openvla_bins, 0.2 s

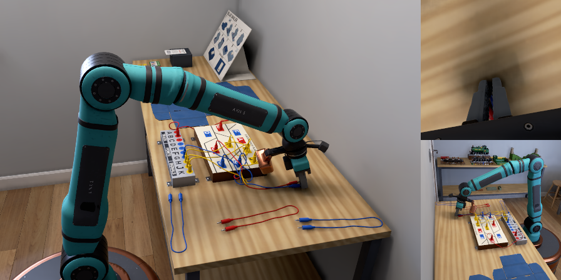R 303 140 1319, 29 82 50, 4 51 -86, 7. Camera 1604, 1 -86 -51

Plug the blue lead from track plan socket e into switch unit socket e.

128 128 128 128 129 127 1
